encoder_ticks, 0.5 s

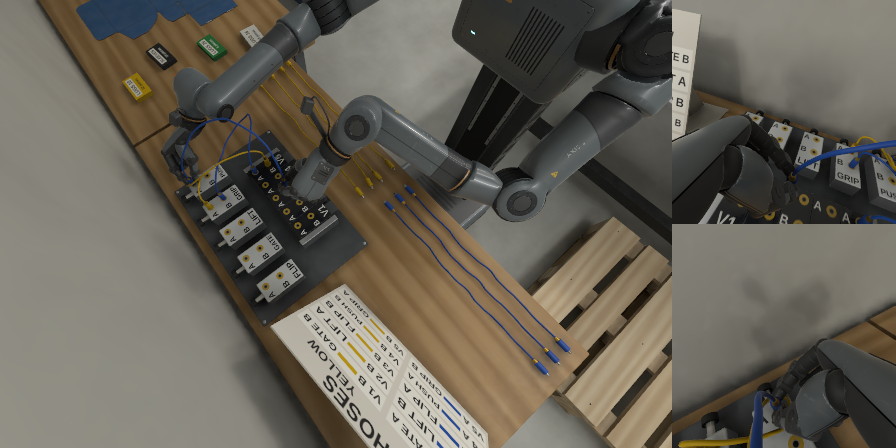R joints 56 38 -40 47 57 -47 74, 813 -308 69, 27 60 -75, 70 -66 -27, 0, tips 14 36 123, 24 56 124, 6 45 63, -14 43 56. L joints 46 13 -47 94 9 -81 115, 641 -90 153, 28 -61 -74, -81 -57 16, 0, tips 17 -35 124, 24 -57 125, 6 -45 63, -14 -43 56. Torso joints 633. Base. Camera 729 240 754, -18 -29 -94, -78 62 -5
2685,2481,1591,2580,2700,1509,2886,0,14,36,123,24,56,124,6,45,63,-14,43,56,2569,2199,1510,3123,2145,1127,3359,0,17,-35,124,24,-57,125,6,-45,63,-14,-43,56,633,0,0,2048

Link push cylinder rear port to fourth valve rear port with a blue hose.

2690,2466,1585,2548,2707,1516,2871,0,19,58,115,23,38,115,6,45,64,-13,42,56,2572,2196,1511,3115,2148,1130,3358,1,22,-56,116,22,-36,115,6,-45,64,-13,-43,56,632,0,0,2048
